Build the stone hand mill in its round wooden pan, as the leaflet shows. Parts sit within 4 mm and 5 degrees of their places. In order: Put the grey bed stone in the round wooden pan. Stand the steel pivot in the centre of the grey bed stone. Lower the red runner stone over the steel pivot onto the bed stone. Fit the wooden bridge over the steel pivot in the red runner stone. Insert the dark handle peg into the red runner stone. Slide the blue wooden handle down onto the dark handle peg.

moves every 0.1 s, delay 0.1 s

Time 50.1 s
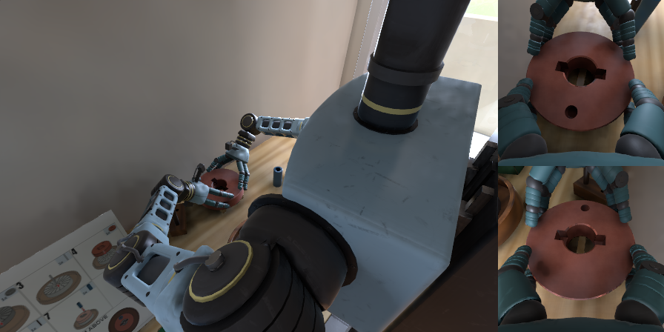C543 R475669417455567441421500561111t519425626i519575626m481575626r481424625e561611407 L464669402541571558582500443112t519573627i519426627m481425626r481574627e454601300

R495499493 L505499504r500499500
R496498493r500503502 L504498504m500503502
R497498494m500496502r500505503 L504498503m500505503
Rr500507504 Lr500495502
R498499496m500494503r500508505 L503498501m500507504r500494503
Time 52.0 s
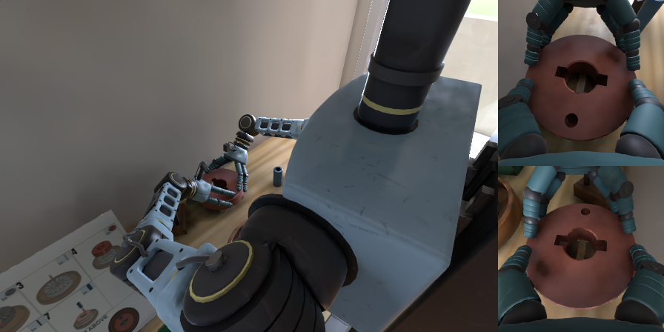C543 R474669416455568442421500561111t519425626i519575626m481579624r481421623e560611407 L465669404540571558582500443112t519573627i519426627m481423625r481578624e456600302

R495498492r500523510 L506497504r500480509
Rm500480509r500524510 Lm500520508
Rm500480509r500525510 Lm500521508r500478509
Rm500479509r500526510
Rm500478509r500527511 Lm500522509r500476510
Rr500528511 Lr500475510
Rm500477510r500529511 Lm500523509r500474510
Rm500476510r500530511 Lr500473510
Rm500475510r500531511 Lm500524509r500472510
Rm500474510r500532511 Lm500525510
R494497492m500473510r500533511 L506496504m500526510r500471511
R494495492 L506494504r500470511
R494492492m500472511r500534512 L506491504m500527510r500469511
R495489492m500471511r500535512 L507489504m500528510
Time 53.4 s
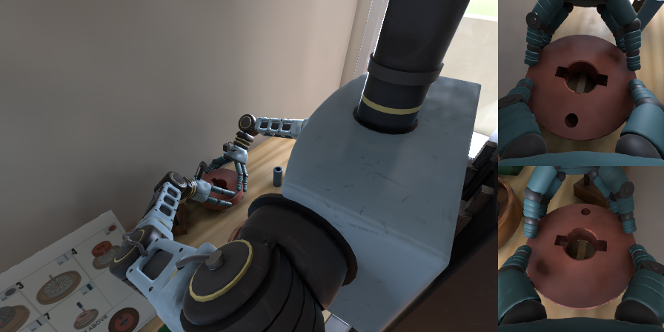C543 R474669416455568442421501561111t519425626i519575626m481578624r481421624e561611407 L465669404540571557582500443112t519573627i519426627m481423625r481578624e456600302

R496487492m500470511r500536511 L508486504m500529510r500468511
R496486491m500469511r500536511 L508485504r500467511
R496487491m500468511r500537511 L508485503m500530510
R495489491m500467511r500538511 L507488504m500531510r500466511
R495492492m500466511 L507490504m500532510r500465511
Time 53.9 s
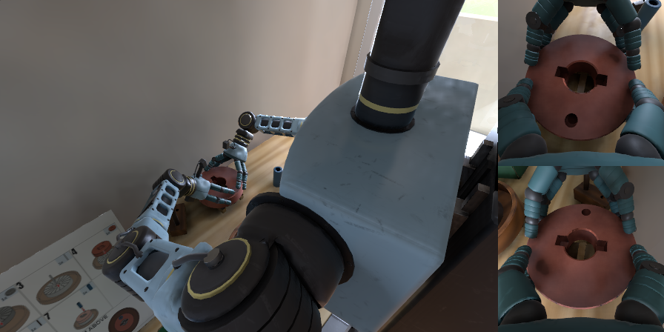C543 R474666416455568441421501561111t519425626i519575626m481579624r481422624e562611407 L465666404541571557582500443112t519573627i519426627m481423625r481577625e454599300

Rr500539511
R495494492m500465511r500540511 Lm500533510r500464511
Rm500464511 Lm500534510r500463511
Rm500463512r500541511 Lr500462511
Rm500462512r500542511 Lm500535511
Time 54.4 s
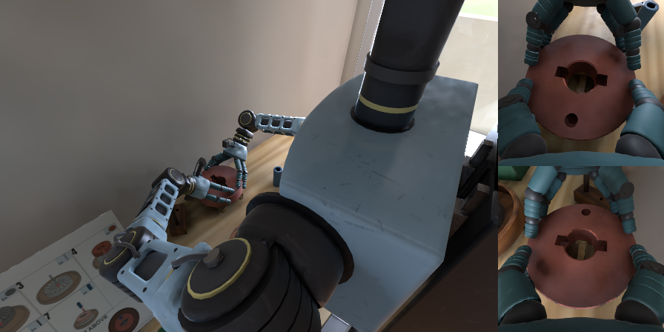C543 R474665416455568441421501561111t519425626i519575626m481578624r481422624e563611408 L465665404541571557582500442112t519573627i519426627m481423625r481577625e453599300

Lm500536511r500461511
R495494492m500461512r500543511 L508493504r500460511
R495492492m500460512r500544511 L508491504m500537511
R495487490m500459512 L508485502m500538511r500459511
R495481486500501501500r500545511 L507480499501501500500r500458511e492491500
R496475477500503501500m500458512r500546511 L507474491501503500500m500539511
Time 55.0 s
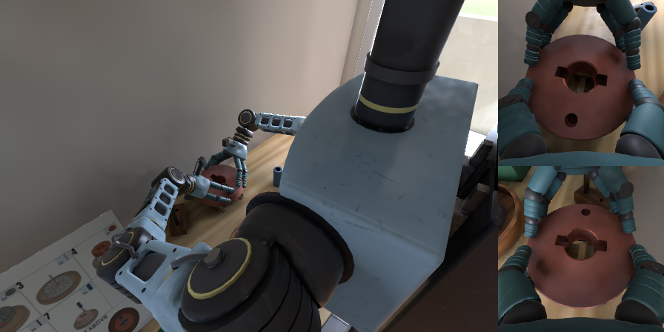C543 R474664415455568441421501561111t519425626i519575626m481578624r481422624e563611408 L465664404541571557582500443112t519573627i519426627m481423625r481577625e453599300

R496472468500505501500m500457512 L506471482501505499500m500540511r500457511
R497470458499508501500r500547511 L506469472501507499500r500456511
R497470451499509502500m500456511 L506469465501508499500m500541511
R498470446499510502500e526504491 L506469461501509499500m500542511r500455511
R498469445499510502500m500455511r500548511 L506469460500510499500m500543511
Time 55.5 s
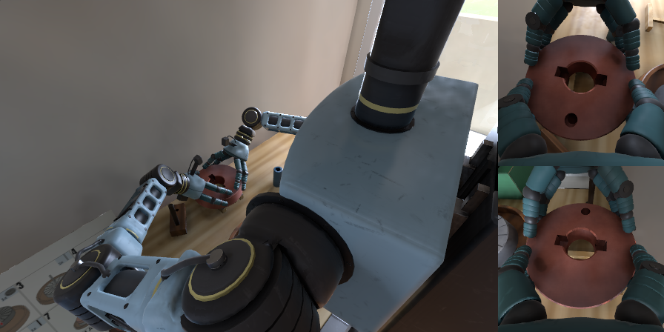C543 R475654403450568446427500568111t519425626i519575626m481578624r481422624e573612406 L464653392545571554576500436112t519573627i519426627m481423625r481577625e444595290

R498469445499510501500m500455511 L506469460500510499500r500454511
R498470446499510501500m500454511 L506470460500510499500m500544511
R497470446499510501500 L506470459501510499500m500545511r500453511e488486470
R498470445499510501500 L506470459501510499500
R498470446499510502500m500453511 L507471459501510499500m500546511r500453510
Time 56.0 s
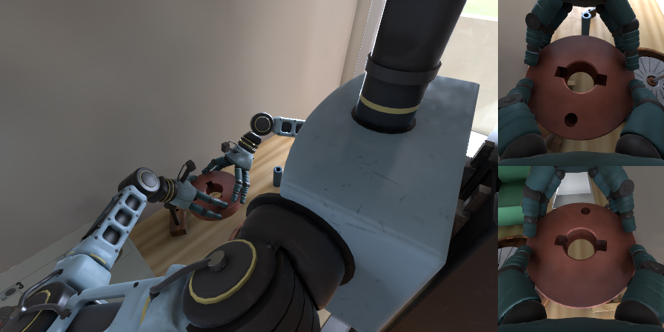C543 R476642381442568455439500579111t519425626i519575626m481578624r481422624e584613402 L464641371553571546565500424112t519573627i519426627m481423625r481576625e437588270

R498471447499510502500 L507472460500510499500
R497474453499509502500 L507474465500509499500m500547511
R497477460499508501500 L507477471500508498500
R497483472 L508484481m500548511
R496488482499503501500 L508489490500503499500
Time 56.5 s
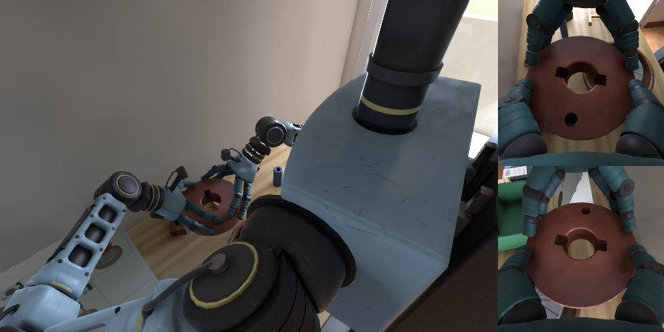C543 R478633364437568462449500586111t519425625i519575626m481578624r481422624e585617396 L465632356559571539555500417112t519573627i519426627m481423625r481576625e436583258

hold
Rm500452511
R497495496500501501500
hold
hold
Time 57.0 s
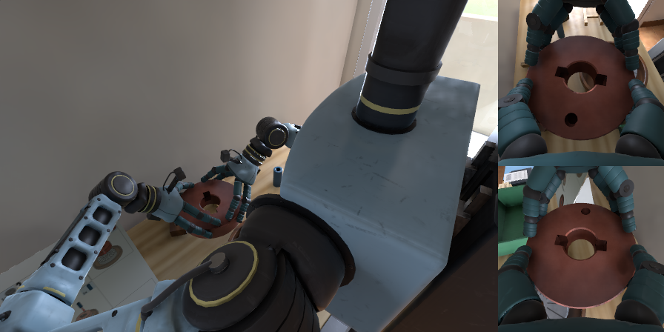C543 R478632363437568462450501586111t519425625i519575626m481578624r481422624e585618395 L464631355559571538555500416112t519573627i519426627m481423625r481577625e436582258

R496496495 L509496502501500499500
hold
B499500498
Lr500452510 B498500495
B496500492
B495501490
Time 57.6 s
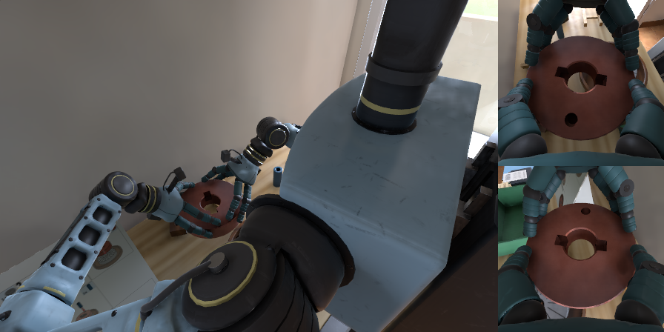C543 R478632363436568463450501587111t519425625i519575626m481578624r481422624e586618394 L465631355559571538554500416112t519573627i519426627m481423625r481577625e436583258

R497496496 B494501488
B493501486
L509497502 B492501484
B491501483
B491501482
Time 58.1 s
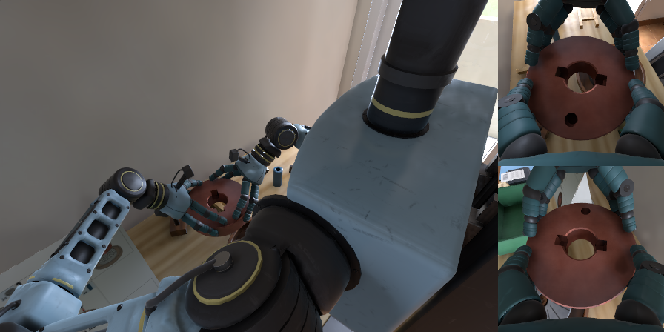C543 R483632363435568466454501589111t519425625i519575626m481578624r481422624e592618390 L470631356561571535550500413112t519573627i519426627m481423625r481577625e436583261

B491501483
B492501483
B492501484
B493501485
B494501486
